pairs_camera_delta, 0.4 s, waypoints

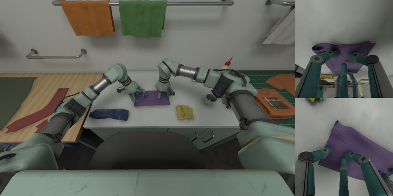R 97 -12 694, 0 62 79, -100 1 -1, 24, tips 0 -41 146, 8 5 147, -8 5 147. L -53 -6 681, 43 56 71, -47 -53 70, 31, tips 0 23 147, 21 -11 147, -20 -12 147. Base. Head 0 52. Camera 974, 0 -62 -79

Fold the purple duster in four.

R: position x=+1 y=+2 z=+2 rotation rx=-0.1 ry=+0.0 rz=+0.0 grip=+1 thumb thumb_x=+0 thumb_y=+0 thumb_z=+0 index index_x=+1 index_y=+0 index_z=+0 middle middle_x=-1 middle_y=+1 middle_z=+0 | L: position x=-35 y=-13 z=-16 grip=+1 thumb thumb_x=+0 thumb_y=+0 thumb_z=+1 index index_x=-1 index_y=+0 index_z=+0 middle middle_x=+0 middle_y=+0 middle_z=+0 | base forward=+0 left=+0 turn_left=+0.0
